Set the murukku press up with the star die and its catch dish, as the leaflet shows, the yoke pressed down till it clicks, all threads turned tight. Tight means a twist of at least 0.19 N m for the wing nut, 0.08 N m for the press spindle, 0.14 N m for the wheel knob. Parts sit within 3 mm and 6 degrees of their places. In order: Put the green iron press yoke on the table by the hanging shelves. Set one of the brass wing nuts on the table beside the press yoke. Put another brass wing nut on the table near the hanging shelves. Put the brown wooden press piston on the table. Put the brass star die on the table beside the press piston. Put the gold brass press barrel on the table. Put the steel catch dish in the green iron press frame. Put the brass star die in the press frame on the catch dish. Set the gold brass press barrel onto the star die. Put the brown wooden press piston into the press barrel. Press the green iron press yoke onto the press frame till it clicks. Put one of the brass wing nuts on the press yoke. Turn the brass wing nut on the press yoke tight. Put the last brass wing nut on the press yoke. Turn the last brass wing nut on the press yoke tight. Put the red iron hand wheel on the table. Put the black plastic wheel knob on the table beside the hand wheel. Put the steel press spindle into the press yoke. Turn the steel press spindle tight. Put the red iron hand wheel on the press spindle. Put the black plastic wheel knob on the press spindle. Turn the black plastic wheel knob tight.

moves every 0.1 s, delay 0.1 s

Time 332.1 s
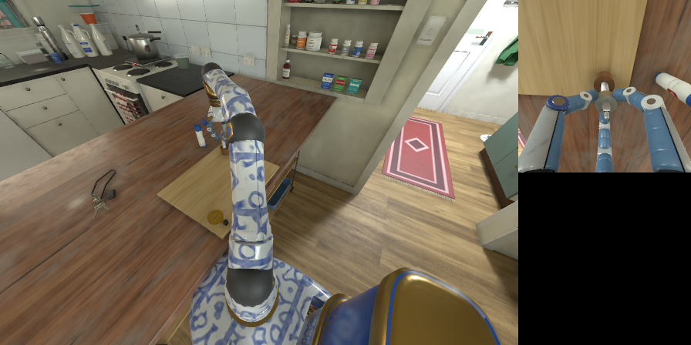C546 R459611416500600500447500585026t500481646i519511646m482511647e489560341 E442546

R500477500t500521490i476486486m525485484
R500478499t500521489i475485485m526484483
R500480499
R500487499
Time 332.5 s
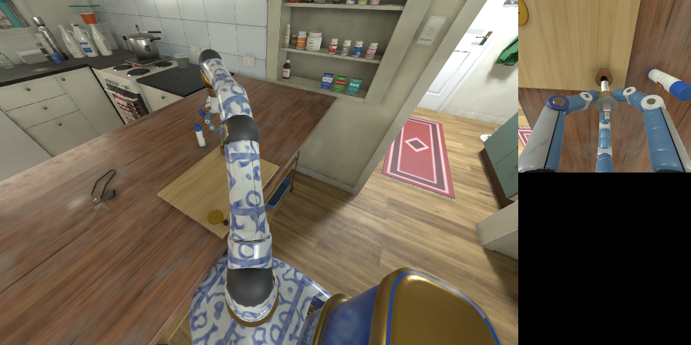C546 R459603416500600500447500585026t500481646i519511646m482511647e487561342 E442546

R500495500
hold
hold
R503485499504502501500
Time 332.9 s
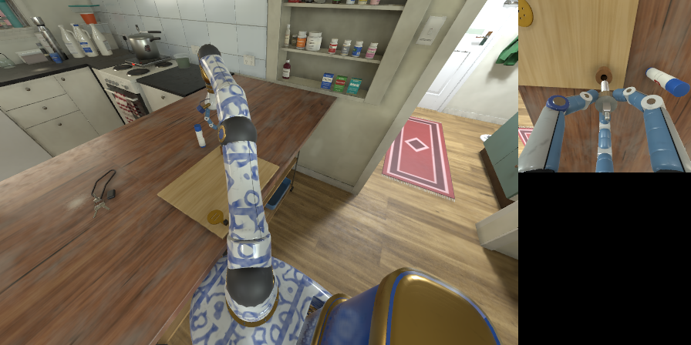C546 R459601416500600500447500585026t500481646i519511646m482511647e485563343 E442546

R507469497509505502500
R516454493516508503500e526461464
R525450488520511505500e534452446
R535452481517513505500
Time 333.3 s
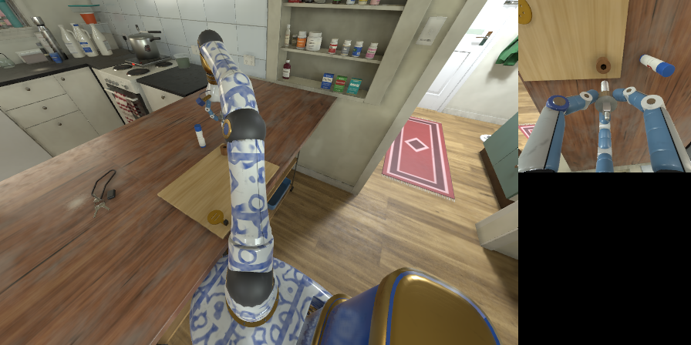C546 R463588415498599516455485588026t500481646i519511646m482511647e491554335 E442546

R541458475511515504500
R545465472505516503500
R547470468501516502500
R548473464499515500500i474486484
